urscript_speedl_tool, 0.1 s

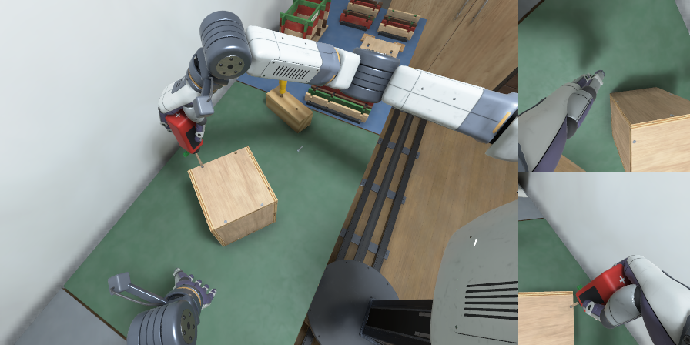R -170 427 335, -3 100 -2, -99 -3 10, 31, tips 31 24 123, 17 75 125, 3 67 124, -12 67 122, -27 69 109. L -133 572 96, 34 46 82, 40 -86 32, 29, tips 56 -104 74, 27 -143 97, 4 -153 102, -18 -145 97, -39 -120 88. Base. Camera 773, -3 88 47, 100 3 0

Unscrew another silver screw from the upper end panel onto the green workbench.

speedl(in_tool([0.000, 0.000, 0.000, 0.00, 0.00, 0.00]), a=5) # right
rq_move(211) # right
set_thumb([0.000, 0.000, 0.000]) # right
set_index([0.000, 0.000, 0.000]) # right
set_middle([0.000, 0.000, 0.000]) # right
set_ring([0.000, 0.000, 0.000]) # right
set_little([0.000, 0.000, 0.000]) # right
speedl(in_tool([0.000, 0.000, 0.000, 0.00, 0.00, 0.00]), a=5) # left
rq_move(175) # left
set_thumb([0.000, 0.000, 0.000]) # left
set_index([0.000, 0.000, 0.000]) # left
set_middle([0.000, 0.000, 0.000]) # left
set_ring([0.000, 0.000, 0.000]) # left
set_little([0.000, 0.000, 0.000]) # left
set_base([0.000, 0.000, 0.00])
